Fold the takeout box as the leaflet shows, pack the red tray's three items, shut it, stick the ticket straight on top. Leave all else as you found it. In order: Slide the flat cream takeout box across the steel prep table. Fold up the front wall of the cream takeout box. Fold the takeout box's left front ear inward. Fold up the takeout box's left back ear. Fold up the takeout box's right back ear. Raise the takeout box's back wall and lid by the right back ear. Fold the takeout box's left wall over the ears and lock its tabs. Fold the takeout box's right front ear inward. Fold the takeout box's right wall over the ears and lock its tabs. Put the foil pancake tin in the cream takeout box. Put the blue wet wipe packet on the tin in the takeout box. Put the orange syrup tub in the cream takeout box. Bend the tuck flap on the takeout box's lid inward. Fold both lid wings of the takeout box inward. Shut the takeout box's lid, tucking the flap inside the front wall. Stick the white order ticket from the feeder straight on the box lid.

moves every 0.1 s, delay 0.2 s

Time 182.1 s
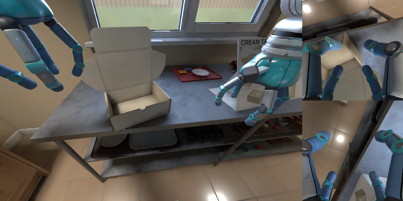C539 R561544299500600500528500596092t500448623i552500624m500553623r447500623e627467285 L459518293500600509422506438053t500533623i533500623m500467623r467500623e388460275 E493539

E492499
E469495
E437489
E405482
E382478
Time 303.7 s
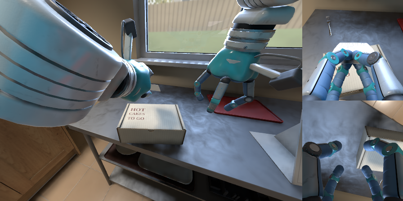C531 R542534306500599514420492559050t500469623i532500623m500532623r469500623e609456287 L496525318522541589575435511001t500507623i507500623m500492623r492500623e429465298 E500531

B509576509
B508577503
B508578498
R501498498 B506579492
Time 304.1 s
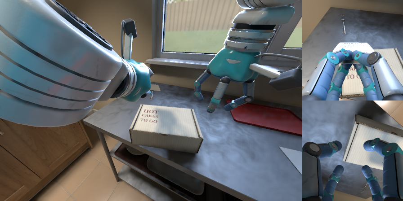C531 R542534306500599513420492559050t500469623i532500623m500532623r469500623e609456287 L496525318522541589575435511001t500507623i507500623m500492623r492500623e429465298 E500531

B505580486
hold
hold
R498499500
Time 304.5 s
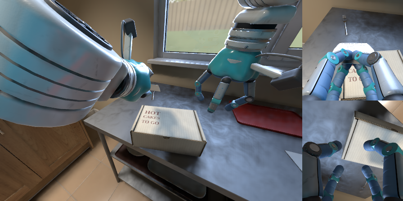C531 R543534306501599513420492559050t500469623i532500623m500532623r469500623e610456286 L496525318522541589575435511001t500507623i507500623m500492623r492500623e429465298 E500531

hold
hold
hold
L502498499
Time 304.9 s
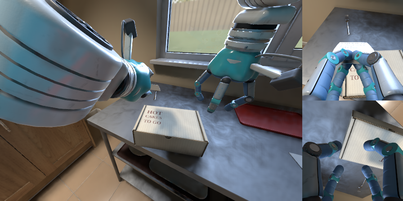C531 R542534306500599514420492559050t500469623i532500623m500532623r469500623e609456287 L496525318522541589575435511001t500507623i507500623m500492623r492500623e429465298 E500531

Lt500493496i492500496r506499497
L500498497
Lt500494497i493500497r505499498
L501502502 B500500493
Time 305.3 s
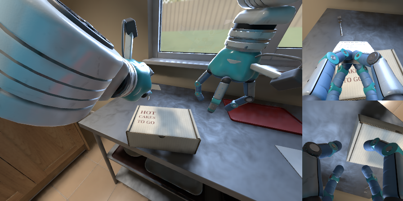C531 R543534306500599514420492559050t500469623i532500623m500532623r469500623e609456287 L496524318522541589575435511001t500507623i507500623m500492623r492500623e428465298 E500531

R504499499500501500500 L513506500
R511499493500502501500 L527512496501500500500
R509497492 L533517491502499499500
R498499502 L527527498501495500500
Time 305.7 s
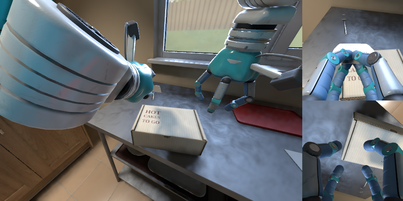C531 R543534305500599513420492560050t500469623i532500623m500532623r469500623e610456285 L498527318522541588575435512001t500507623i507500624m500492623r492500624e431467297 E500531

R495500505500499499500 L525529500501494500500
R497499501 L526525496502495499500
R498497498500499500500 L521518494502496499500
R497498499500499500500 L513513497501497500500i493500496r505499497
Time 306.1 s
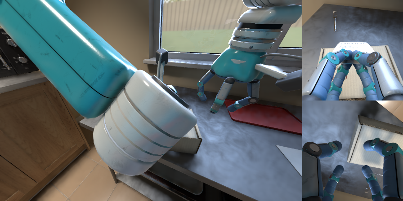C531 R544534305501599513421493561050t500469623i532500623m500532623r469500623e610456285 L511537317517540590574434515001t500507623i507500624m500492623r492500624e446479295 E500531

L506507500
R499499501
Lt500495497m500506496r506499496
Lr506499497
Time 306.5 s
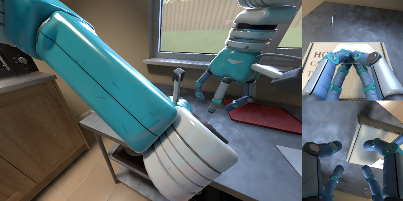C531 R543534306501599513420493560050t500469623i532500623m500532623r469500623e609456286 L517544317513538592573434517001t500507623i507500624m500492623r492500623e454486293 E500531

R499499502 L499501500499500500500m500505497r506499497
R496499512499501501500 L500510502498499500500m500506497r506499497
R492499523498503501500t500501500i497500500m500498500r502500500 L501518503497499500500t500495498r506499497
R488500535498505500500t500505499i492500498m500493498r507500498 L501520501497499500500r506499497
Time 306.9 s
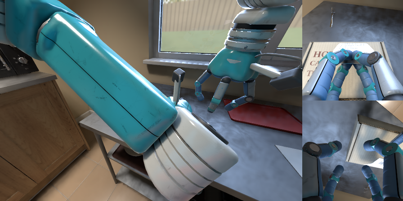C531 R543534306501599513420493560050t500469623i532500623m500532623r469500623e609456287 L517544317513538591573434517001t500507623i507500623m500492623r492500623e454486293 E500531

R485501543497506500500t500501500i499500500m500499500r501500500 L500518498496499500500r506499497
R481505545496507501500t500504499i495500499m500495499r505500499 L499515496496500501500r506499497
R479510540496507501500t500499501i500500501m500501501r499500501 L499514495496500501500r506499497
R477518529497507500500t500503499i495500499m500496499r505500499 L499513495496500500500r506499497
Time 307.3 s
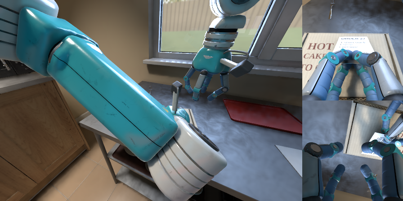C531 R538535321501600510424494565043t500471623i527500622m500528622r473500622e602459291 L518553317511543590573435522001t500507624i507500623m500492623r492500623e455491291 E500531

R476524518497508500500t500499501i501500501m500501501r499500501e464518510 L500511495496500500500r506499497
R475531508497508501500t500503499i495500499m500495499r504500499 L500506497r506499497
R477533502497507501500t500499500i500500501m500501500r499500500 L500501498t500495497m500505498r506499497
R484528499498505500500t500504499i495500498m500495499r505500499 Lr506499497
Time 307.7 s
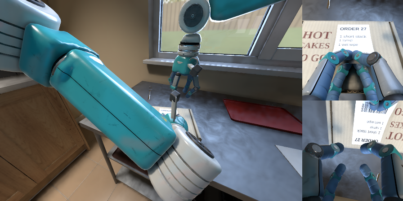C531 R528543335501600503432499573041t500473623i525500623m500527622r474500622e586467297 L517559315511548587573437526001t500507624i507500623m500492623r492500623e454495290 E500531

R490521499499503500500t500500501i503500501m500501501r498500501 Lr506499497
R495518499 Lm500506497r506499497
R499517499 Lr506499497
R501517499 Lr506499497
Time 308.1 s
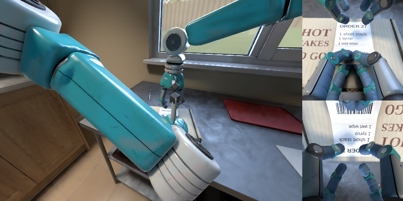C531 R520556335501600499438501579036t500474622i523500622m500524622r476500622e576477298 L517560315511549587573437526002t500507623i507500623m500492623r492500623e454495290 E500531

R500514499 Lm500505497r506499497
R500507499 Lm500506496
Ri501500500 Lt500494497i492500495m500507496r508499496
Rm500502501 Li491500495m500508496r508499496
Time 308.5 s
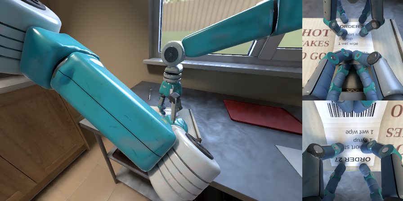C531 R520562336501600499438501579039t500473623i526500623m500525623r474500623e574482297 L517560315511549587573437526002t500507623i507500623m500492623r492500623e454495290 E500531

Lt500493496i490500495r508499496
Rt500501500 Lt500495498i494500497m500505498r505499498
Lt500499499i499500499m500501499r501500499
Rm500503501r499500501 Lt500501500i501500500m500499500r499500500
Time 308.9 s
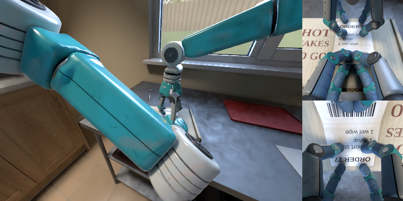C531 R520562336501600500438501579039t500473623i526500623m500525622r474500623e574482297 L517560316511549587573437526001t500507623i507500623m500492623r492500623e454495291 E500531

Lt500503500i502500500m500498500r497500500
Lt500504500i503500500m500496500r496500500
Rm500504502 Lt500506500i506500500m500494500r494500500
Rr499500502 Lt500506500i507500500m500492500r491500500
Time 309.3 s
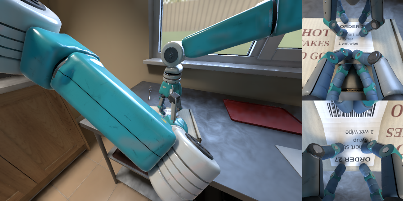C531 R520562336501600500438501579039t500473623i526500623m500525622r474500623e574482297 L517560315511549587573437526005t500509624i509500624m500491623r491500623e454495291 E500531

Lm500492500r491500500
Lm500492501r491500501
Rt500501500m500505502r498500502 Lm500491502r491500501
L502500499m500491502r491500501
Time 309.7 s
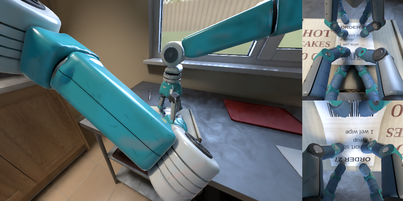C531 R520562336501600500438501579039t500473623i526500623m500525623r474500623e574482297 L517560316510549587573437526014t500515624i515500624m500487622r488500622e454495291 E500531

Rt500501500 L502500503r491500502
Rm500506502 Lm500491502r491500502
L501501498m500491503r490500504
L500501491
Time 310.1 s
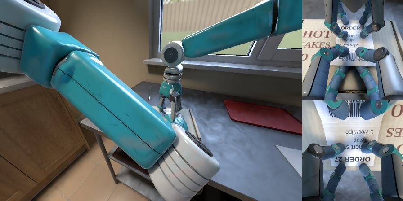C531 R520562336501600500438500579038t500474623i526500623m500525623r474500623e574482298 L517560316511549587573437526018t500516624i516500624m500485621r486500621e454495291 E500531

Ri501500501 L500502486m500492503
Rm500507503r497500502 L500502484499501500500r493500502
L499502490r494500502
Lm500495502
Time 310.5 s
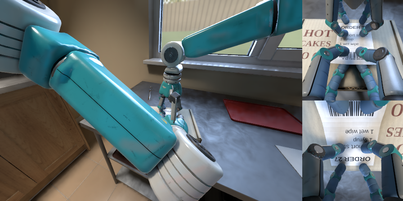C531 R520562336501600500438500579038t500474623i526500623m500525623r474500623e574482297 L517559314511548587573437526021t500516624i516500624m500482623r482500623e455495291 E500531

Rt500499500 Lr495500502
Rm500508502r496500502 Lm500497501r496500501
L499502496
R501507499499500500500m500509502 L498498490m500498501r497500501
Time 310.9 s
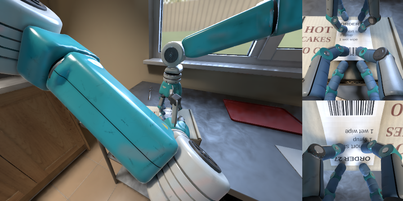C531 R520562336501600500438500579037t500474623i526500623m500525623r475500623e574482298 L517559312511548587573437526023t500516624i516500624m500480624r481500624e455495290 E500531

R501504499r495500502 L495494486t500502500i501500500m500497501r496500501
R500495499m500509502 L488493491500501500500m500502499
R500488496 L480492499t500504499i503500499m500502498r498500499
R498487488m500502501r499500500e506487501 L472491502500502500500r501500499
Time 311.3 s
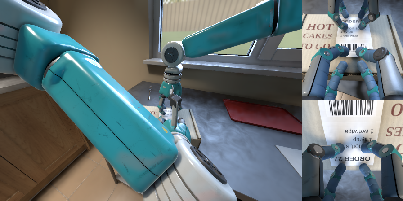C531 R520562336501600500438500579039t500473623i526500623m500526623r475500623e575481298 L516558308511549586573437526025t500516624i516500624m500478625r480500625e455495291 E500531

R497491477m500495499r502500499 L466490503t500504500i505500500m500498500r499500499
R496496467i500500499m500494498 L463490504500502500500m500498500r499500499
R495499464m500495498r502500499 L464491505500502501500t500505500i506500500m500496500r497500499
R496503472m500497499 L464491504500502501500i504500500
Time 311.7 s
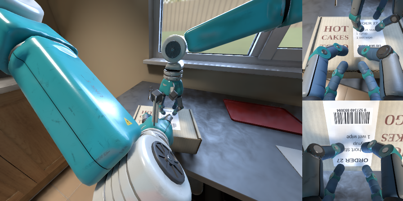C531 R519558330501600500438501579045t500473623i527500624m500532625r471500624e577477298 L504555308513549586574437524027t500520623i519500623m500480623r478500624e445490294 E500531

R498508483 L466490504500502500500t500504500i504500500m500496500r496500500
R499513492 L470492503i503500500
R500513498 L478494502500501500500
R500508499 L489496501
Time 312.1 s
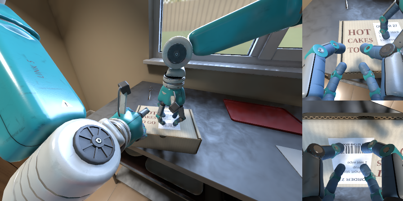C531 R518560318501600499439501579040t500473623i527500623m500527623r473500623e580477297 L489551310516549586575437522036t500525623i525500623m500476623r476500623e431483297 E500531

Lm500499500
hold
Rm500501501
hold
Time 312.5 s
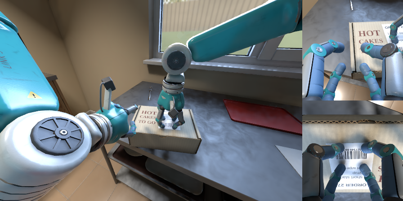C531 R517563318501600500439500579039t500473623i527500623m500526622r474500622e579479297 L483549311517549585575437521039t500526623i526500623m500474623r474500623e425480297 E500531

hold
hold
Rr499500502 L500499501
Rm500502502
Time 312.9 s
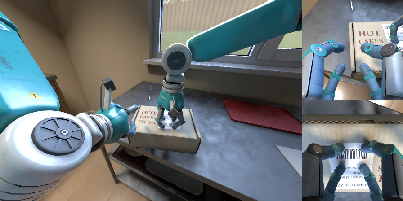C531 R517563318501600501439500579039t500473623i527500623m500526622r474500622e579479297 L483550311517549586575437521039t500526623i526500623m500473623r474500623e426480297 E500531

hold
hold
R501493499 L500498500t500502500i502500500m500498500r498500500
R501480498t500499500m500503502r498500502 L500497500t500504500i504500500m500496500r496500500
